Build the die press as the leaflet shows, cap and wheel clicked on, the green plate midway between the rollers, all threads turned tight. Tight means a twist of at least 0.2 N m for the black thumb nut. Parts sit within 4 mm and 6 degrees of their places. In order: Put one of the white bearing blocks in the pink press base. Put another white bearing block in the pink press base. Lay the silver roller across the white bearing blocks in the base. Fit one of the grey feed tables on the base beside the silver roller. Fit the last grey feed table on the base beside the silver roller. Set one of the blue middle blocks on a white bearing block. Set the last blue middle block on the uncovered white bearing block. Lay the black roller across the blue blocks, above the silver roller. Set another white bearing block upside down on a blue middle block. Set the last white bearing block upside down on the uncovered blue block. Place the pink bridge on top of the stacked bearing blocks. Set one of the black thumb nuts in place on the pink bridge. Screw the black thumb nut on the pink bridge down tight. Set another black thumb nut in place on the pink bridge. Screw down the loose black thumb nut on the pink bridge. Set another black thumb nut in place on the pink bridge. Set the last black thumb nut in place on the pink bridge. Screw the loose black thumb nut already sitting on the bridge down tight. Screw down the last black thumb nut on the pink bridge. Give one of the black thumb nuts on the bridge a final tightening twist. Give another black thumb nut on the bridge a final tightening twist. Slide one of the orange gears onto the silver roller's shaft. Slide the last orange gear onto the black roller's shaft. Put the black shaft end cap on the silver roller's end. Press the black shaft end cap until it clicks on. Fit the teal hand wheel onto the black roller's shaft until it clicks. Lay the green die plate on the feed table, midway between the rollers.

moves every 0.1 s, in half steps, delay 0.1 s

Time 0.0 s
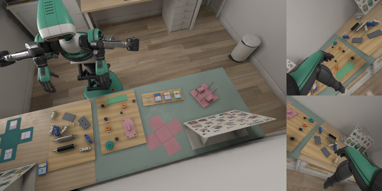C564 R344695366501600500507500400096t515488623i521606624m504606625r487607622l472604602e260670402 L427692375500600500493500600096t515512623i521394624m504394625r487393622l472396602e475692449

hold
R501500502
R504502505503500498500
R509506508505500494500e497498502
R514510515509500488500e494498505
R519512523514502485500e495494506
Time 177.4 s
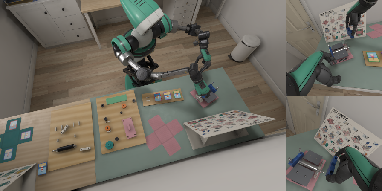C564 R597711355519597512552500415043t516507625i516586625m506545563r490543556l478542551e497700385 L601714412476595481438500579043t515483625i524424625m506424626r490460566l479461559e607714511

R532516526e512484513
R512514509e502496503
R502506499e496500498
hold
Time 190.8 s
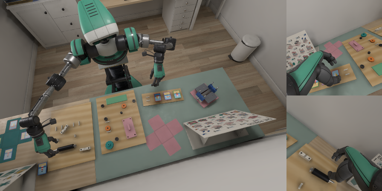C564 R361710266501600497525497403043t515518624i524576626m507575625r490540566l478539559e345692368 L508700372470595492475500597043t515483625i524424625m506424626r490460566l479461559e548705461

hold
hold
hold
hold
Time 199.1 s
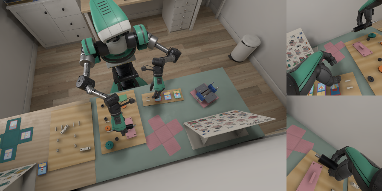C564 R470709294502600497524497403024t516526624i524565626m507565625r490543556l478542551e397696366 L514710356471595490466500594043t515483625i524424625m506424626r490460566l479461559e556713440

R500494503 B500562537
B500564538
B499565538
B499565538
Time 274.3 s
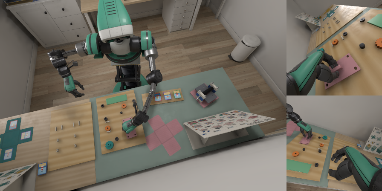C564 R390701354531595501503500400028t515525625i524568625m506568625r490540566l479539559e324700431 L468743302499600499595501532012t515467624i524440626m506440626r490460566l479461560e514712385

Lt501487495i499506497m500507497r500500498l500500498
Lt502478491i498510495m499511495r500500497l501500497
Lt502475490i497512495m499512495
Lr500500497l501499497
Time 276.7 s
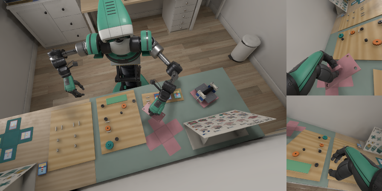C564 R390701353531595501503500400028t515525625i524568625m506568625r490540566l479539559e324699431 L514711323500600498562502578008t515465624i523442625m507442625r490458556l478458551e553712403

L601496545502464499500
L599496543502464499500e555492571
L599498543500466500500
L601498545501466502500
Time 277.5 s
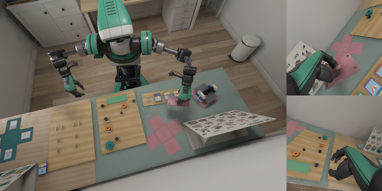C564 R390701353531595501503500400028t515525625i524568625m506568625r490540566l479539559e325700431 L555711341501600499517501599008t515465624i523442625m507442625r490458556l478458551e574708434

L599498546502466499500
L599496546500464497500
L601496545499464498500e502418580
L601496545500464500500i499511496m498513493r500499500
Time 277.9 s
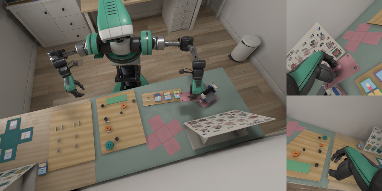C564 R390701353531595501503500400028t515525625i524568625m506568625r490540566l479539559e325700431 L579711351502600499488501599008t515465624i523442625m507442625r490458556l478458551e578696452

L602496547500464500500
L599500546502466499500
L598498545500466497500
L587502540500470497500
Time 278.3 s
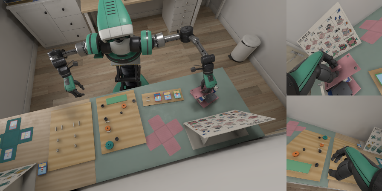C564 R390701353531595501503500400028t515525625i524568625m506568625r490540566l479539559e324699431 L601711361501600500462501593008t515465624i524442625m507442625r490457556l478458551e577684463

L569506533500474500500
L545510521500482500500
L523510511
L505508504500498497500
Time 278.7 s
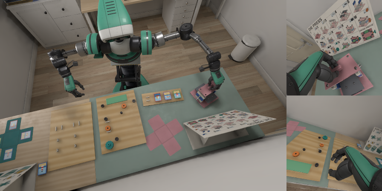C564 R390701354531595501503500400028t515525625i524568625m506568625r490540566l479539559e324699431 L614713367501600500448501585008t515465624i524442625m507442625r490457556l478458551e576681466

hold
L498498501
hold
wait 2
L501500502
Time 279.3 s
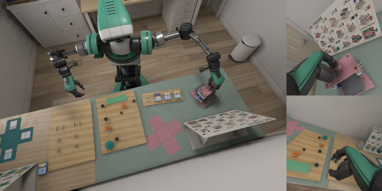C564 R390701354531595501503500400028t515525625i524568625m506568625r490540566l479539559e325699431 L614714367502600500447501585008t515465624i524442625m507442625r490457556l478458551e576680467

L504504505498500501500
L506506505
L506504505498502501500
hold
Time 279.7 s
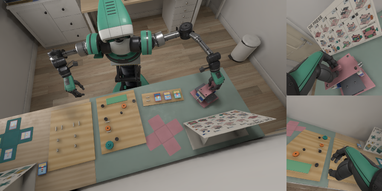C564 R390701354531595501503500400028t515525625i524568625m506568625r490540566l479539559e325699431 L615715368501600499447502585008t515465624i524442625m507442625r490457556l478458551e575680468

Lt503477490
L498498501
hold
hold
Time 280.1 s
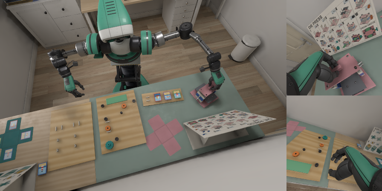C564 R390701353531595501503500400028t515525625i524568625m506568625r490540566l479539559e325699431 L616716368501600499448502585008t516465624i524442625m507442625r490457556l478458551e575680468

hold
L498498501499500498500
hold
L500500503497500500500
L500502503496502498500
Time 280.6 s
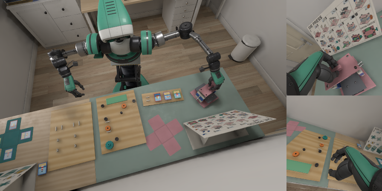C564 R390701353531595501503500400028t515525625i524568625m506568625r490540566l479539559e325699431 L616716368502600498448502585008t516465624i524442625m507442625r490457556l478458551e575680469

L500504503
L498504501
L498506501
L500506500
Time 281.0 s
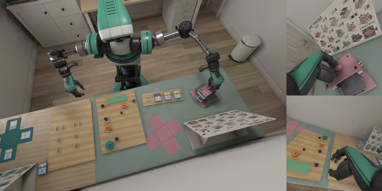C564 R390701354531595501503500400028t515525625i524568625m506568625r490540566l479539559e325699431 L616717368502600496449504586008t516465624i524442625m507442625r490457556l478458551e575679470

L500506500
L498504501
L498502501
hold
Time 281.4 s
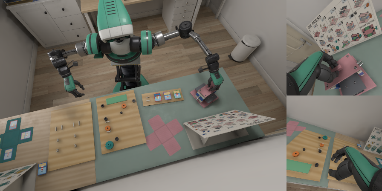C564 R390701353531595501503500400028t515525625i524568625m506568625r490540566l479539559e325699431 L616719368502600497449504586008t516465624i524442625m507442625r490457556l478458551e575679470

hold
hold
hold
L501502502500500503500
L503506500
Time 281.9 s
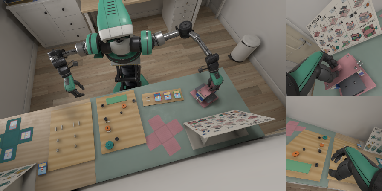C564 R390701353531595501503500400028t515525625i524568625m506568625r490540566l479539559e325699431 L616719368502600497449504586008t516465624i524442625m507442625r490457556l478458551e575679470

L503510500
L500512500t501483494i499508497m499510495
L498508501t500494498i500503499m500503498
Lt500501500i500499500m500499500
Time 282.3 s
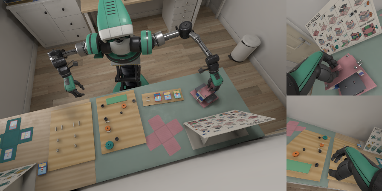C564 R390701353531595501503500400028t515525625i524568625m506568625r490540566l479539559e325699431 L616721368501600496449504586008t516465624i524442625m507442625r490457556l478458551e575680470

Lt500501500i499499500m500499500
Lt500501500i499498500m500498500
Lt500502500i500498500m500498500
Lt500505500i500494500m500494500r500501501l500501501
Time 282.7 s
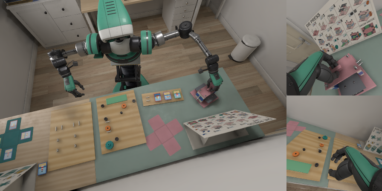C564 R390701354531595501503500400028t515525625i524568625m506568625r490540566l479539559e324699431 L616722368501600496449504586013t516468624i524439625m507440625r490457556l478458551e575680470

Lt499505500r500500503l500500503
Lt499503500r500501504l500501504
Lr500503505l501502506
Lr500502506
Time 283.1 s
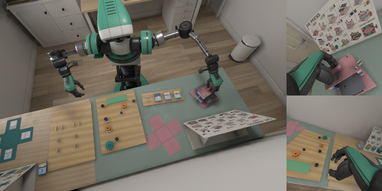C564 R390701354531595501503500400028t515525625i524568625m506568625r490540566l479539559e325699431 L616722368501600496449504586023t515472624i524434625m507434625r490458559l478459554e575680470

Ll500501502
Lr500499503l500500502
Lr500500502
hold
R500500500t500498500i500502500m500503500 L500498500
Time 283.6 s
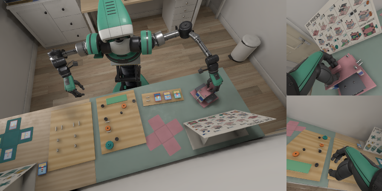C564 R390701354531595501503500400028t515525625i524568625m506568625r490540566l479539559e325699431 L616722368501600496449504586023t515473624i524434625m507434625r490460565l478460559e575680470

R504506499498494501500t500495500i500505500m500506500 L500492500l501501501
R508514497498490504500 L498484501t500503500i500497500m499496500
R514524495496482505500 L488472501501504502500t500507500i500493500m499492500
R521532495496474508500 L474464499501510502500
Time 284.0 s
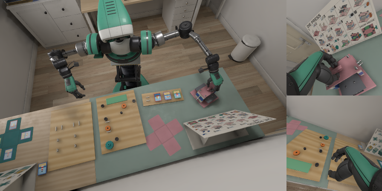C564 R391703353529596502509499400037t515521625i524573625m506573625r490540566l479539559e325700431 L616720368501600497449504586026t515474624i524432625m506432625r490460566l479461560e575680470

R524538492494470509500 L452472496500520500500
R527542490494468509500 L431482494500528500500
R528544491494466509500 L415490493500534500500
R527542493494466509500 L410496492500538500500
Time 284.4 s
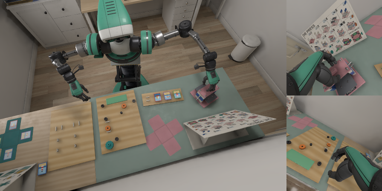C564 R396711351522598504531497405038t515520625i524573625m506574625r490540566l479539559e326703428 L604715367500600497464503593037t515479624i524427625m506426625r490460566l479461560e574679472

R527542493494468509500 L407498492500540500500
R528542491494468509500 L407500492500540500500
R528544491493466510500e512516479 L407500492501538502500
R527542490493466510500e512514479 L406500490501538502500
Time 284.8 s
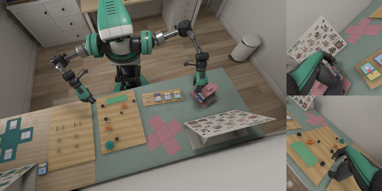C564 R402721349513599504554497416038t515520625i524573625m506574625r490540566l479539559e328707424 L584715366501600497492503600038t515479624i524427625m506426625r490460566l479461560e574679474

R526542491494468509500 L406498490501538502500
R527542493494468509500 L408498491500538500500
R525540494494468509500 L408500491500540500500
R522536493494472509500 L407498492501540502500
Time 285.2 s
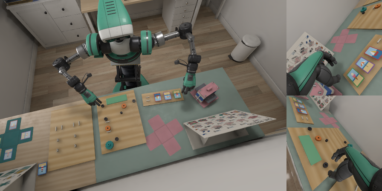C564 R408730347505600502574498432038t515520625i524573625m506574625r490540566l479539559e331711418 L563714364500600497521502598038t515479624i524427625m506426625r490460566l479461560e575682471

R518528494496480508500 L407498492501538502500
R510518497498486504500 L406500490500538500500
R504508499 L406500490500538500500
L407500492501538502500
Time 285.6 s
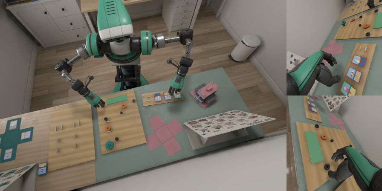C564 R411735346500600500582500443038t515520625i524573625m506574625r490540566l479539559e334714415 L546714362500600498545502589038t515479624i524427625m506426625r490460566l479461560e578688462

L407500492501538502500
L407500492500538500500
L406500490500538500500
L404502491501538502500
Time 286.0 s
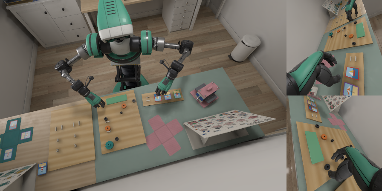C564 R411736346500600500583500444038t515520625i524573625m506574625r490540566l479539559e334714414 L523715360500600499571501570038t515479624i524427625m506426625r490460566l479461560e578700446

L405514493501538502500
L407526492500538500500e468534427
L407540492500538500500e464532432
L407548492500538500500e458534434
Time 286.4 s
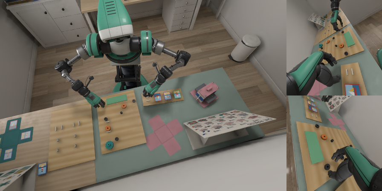C564 R411736346500600500582500443038t515520625i524573625m506574625r490540566l479539559e334714414 L503719358500600499588501547038t515479624i524427625m506426625r490460566l479461560e571709427

L405552493500538500500
L408550493500536500500
L419544495500534500500
L432538496500528500500
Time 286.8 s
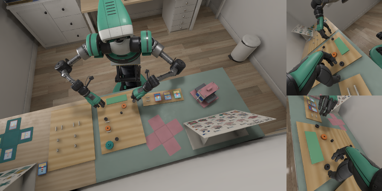C564 R411736346500600500582500443038t515520625i524573625m506574625r490540566l479539559e334715414 L485728357500600500597500524038t515479624i524427625m506426625r490460566l479461560e561717413

L453526497500518500500
L474514499498510501500
L490506500
hold
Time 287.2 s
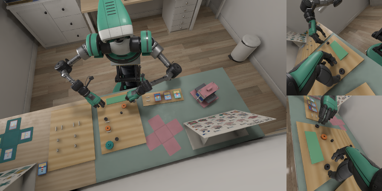C564 R411736346500600500582500443038t515520625i524573625m506574625r490540566l479539559e334715414 L474735356500600500600500508038t515479624i524427625m506426625r490460566l479461560e554720407

L500500500500500500500
hold
hold
R501512502500498500500 L501512502501500502500
R503528500 L502526503503500500500
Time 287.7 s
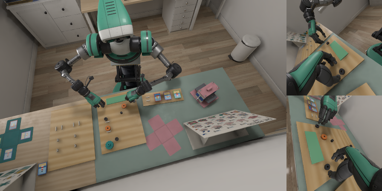C564 R411736346500600500582500443038t515520625i524573625m506574625r490540566l479539559e334715414 L474735356500600500600500508038t515479624i524427625m506426625r490460566l479461560e553721406

R502540499500498500500 L502540503503500500500
R500544497500496497500 L504546502503498500500
R502536499 L504536502503498500500
R501522502t500505500i500497500m500497500 L501522502t500498500i500503500m500502500
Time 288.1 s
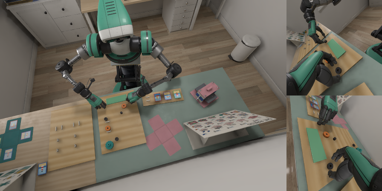C564 R411744346501600501584500445038t515520625i524573625m506574625r490540566l479539559e334717416 L475743356500600502600500508038t515479624i524427625m506426625r490460566l479461560e554724409

R500510500t500507500i500495500m500495500 L498510501t500496500i500505500m500504500
R500506500i500495500m500495500 L498506501i500505500m500504500
Rt500506500i500495500m500495500 Lt500497500i500505500m500504500
Rt500505500i500495500m500495500 Lt500497500i500505500m500504500
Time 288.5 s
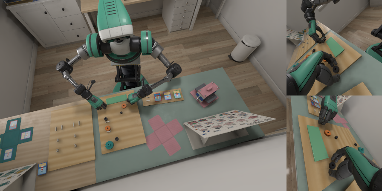C564 R411747346501600501584499446028t515526625i524569625m506569625r490540566l479539559e334718416 L475746357500600503600500509031t515476624i524431625m506430625r490460566l479461560e555725410

Rt500505500i500495500m500495500 Li500505500m500504500
Rt500505500i500494500m500495500 Lt500497500i500506500m500504500
Rt500500499i500494500m501500500 Lt500497500i500506500m500504500
Rt501507498i499497499m500497499 Li500506500m500504501
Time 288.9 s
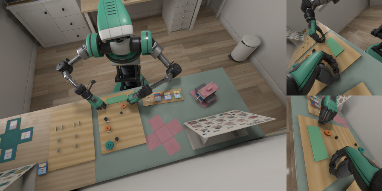C564 R411747346501600501584499446020t515530625i524564626m506565626r490540566l479539559e334718417 L475746357499600503600500509023t515474624i524437626m506434625r490460566l479461560e555725410

Rt502517494i498494497m500493496r500500498l500500498 Lt500497500i500506499m500504500
Rt502521493i498493497m499491496r500500497 Lt500501500i500501499m500505500
Rt502519494l501500497 Lt500495499i499503499m500502499
Rt501517495r500500497 Lt501484496i498507498m500506497r500500498l500500498
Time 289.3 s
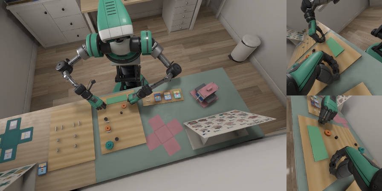C564 R411747346501600501584499446017t515531624i524563625m506564625r490540564l478539558e334718417 L475746357499600503600500509018t515474624i524442626m506438626r490460566l479461560e555725410

R500498500i499491497r500500497l501501498 L500498500t502480494i498509497m500507496r500500497
R500492500l500501498 L500492500l501500497
R500482500r500500497l500500498 L500484500t502482495i498510497m500509497r500500497l501499497
R500466500l500500498 L500468500t502482495r500500497
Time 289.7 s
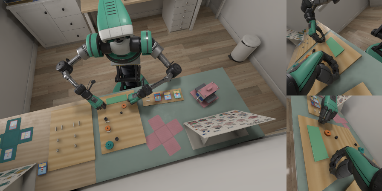C564 R411747346501600501584499446017t515532624i524563625m505564625r491540561l479540555e334718416 L475745357500600503600500509015t515471624i524443625m506438625r490460563l479461558e555725410

R501452502500498500500r500501497l500501498 L501454502500498500500m500509496r500500497l500500498
R502444503500492500500 L503448500501492502500t502481494i498510496m499509496r500500497l500500498e505476494
R504448502500484500500 L506452501501484502500t502480494l500500498
R507460502500474500500r499501498l500501498 L508466501502476503500t501487495i499507497m500507497r500499497l500499498
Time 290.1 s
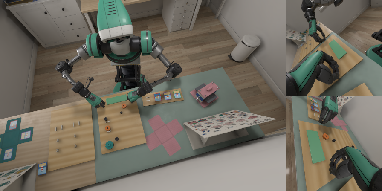C564 R411737346501600501585499448017t515532624i524563625m505564625r491541558l479541553e335716414 L475737357499600503599501511002t516463622i523448624m506443623r490460560l479461555e555722408

R510470503500466500500 L511480502504468505500t502489496i499508497m500505498l500499498
R511476504500462500500 L512488503505464504500t499507504i501500502m501498504r500500507l500501506
R511478504498462501500r500502499e520494473 L512488503504464505500t499506504m500498504
R508480504498462501500 L512488503504464505500t499503503i500500501m500499503
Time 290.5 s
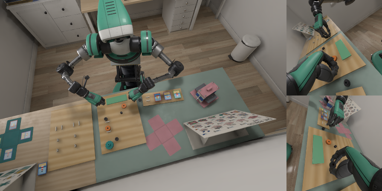C564 R413731346501600501594499465017t515532624i524563625m505564625r490542556l478542551e339716408 L477732357496600504596503530000t516457620i523449624m506449621r491459558l479460553e558719411

R505484504500472500500 L510492503504472505500t500498501i500501500m500503501
Lt500495500
Lt500495500
Lt501496498i500502499m500502499
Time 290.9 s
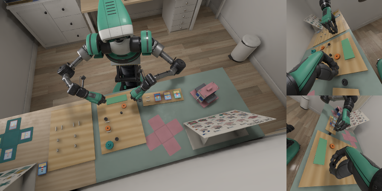C564 R414727347501600500599499488017t515532624i524563625m505564625r490543556l478542551e342715404 L479730358491599506586505550000t515460624i524449625m506449626r491460566l479461559e562718415

Lt500501500i500496501m500501499
Lt500518503i501479504m499511485
Lt499530504i497462503m498513468
Lt500541500i494457499m500508459
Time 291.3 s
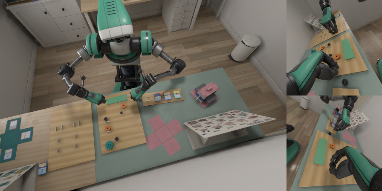C564 R414727347501600501599499488017t515532624i524563625m505564625r490543556l478542551e342715404 L479730358491599506586505550000t515463625i524443627m506452622r491460566l479461559e562718415

Lt501535496i494469496m501499467
Lt501525495i495480495m501496483
Lt500514497i496490497
Lm500498497
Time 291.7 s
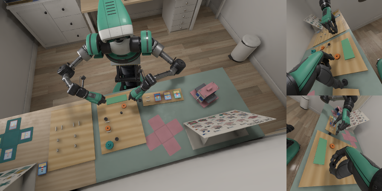C564 R414727347501600501599499488017t515532624i524563625m505564625r490543556l478542551e342715404 L479730358491599506586505550061t515506624i518401626m506459578r491460566l479461559e562718415

Lm500498497
hold
hold
hold
L501500502499494498500t500491502i499510502
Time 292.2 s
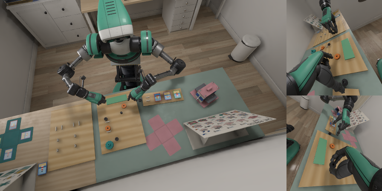C564 R414727347501600501599499488017t515532624i524563625m505564625r490543556l478542551e342715405 L479730358491599506586505550072t515512623i516394624m506457575r491460566l479461559e562718415

L501500502498490494500t500485502i499516502
L501500502496482488500t500485501i500516501
L501502502495476484500t500489500i500512500
L502504503495472479500t500491500i500511500
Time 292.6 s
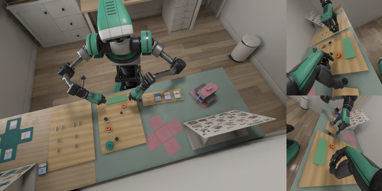C564 R414727347501600501599499488017t515532624i524563625m505564625r490543556l478542551e342715405 L479730358496600504582502557051t515499625i515409626m506457574r491460566l479461559e562717415

L502504503495470479500t500489500i500512500
L502504503495468479500t500489500i500512500
L502504503493468478500t500491500i500505500
L501502502492470479500t500502500
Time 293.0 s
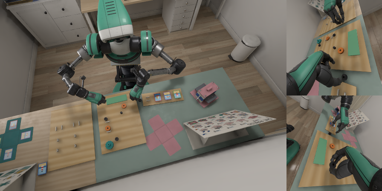C564 R414727347501600501599499488017t515532624i524563625m505564625r490543556l478542551e342715404 L480731358510599501567493574032t515487625i515423625m506457574r491460566l479461559e560715412

L501504502493470480500t501495499i501508499m500500499r500500499l500500499
L502504503495470479500t500500499i500502500m501500500r500500501l500500501
L502504503493470478500t500495500i500501500m501500500
L500504503493470478500t500494499i500504499r499500500l501500500e468482467
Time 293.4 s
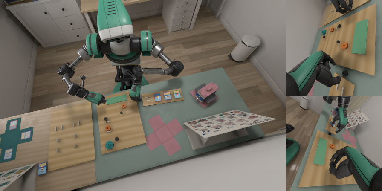C564 R414727347501600501599499488017t515532624i524563625m505564625r490543556l478542551e342715404 L481732358525597500547488588024t515482624i516429625m506457574r491460565l479461559e555713406

L500506503495470479500t501486498i502514497m500500497r500500497l501500498e471466467
L501504502495470479500t500499500i500501500m499500500r499500500l500500499e472452469
L503506500495470479500i499494501r500500501e470448470
L503504500493470478500l500500501e467446472
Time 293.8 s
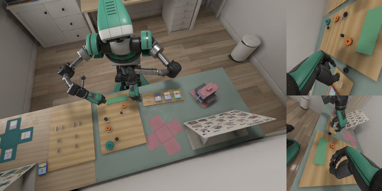C564 R414728347501600501599499488017t515532624i524563625m505564625r490543556l478542551e342715404 L482734359540592503524487596012t516473623i516436624m507457572r490460564l479461558e549707399

L503506500495468479500e463446473
L503504500495470479500e461430477
L503506500495470479500e454414482
Rt500517495i498491497m501492497 L502504499493470480500e448412486
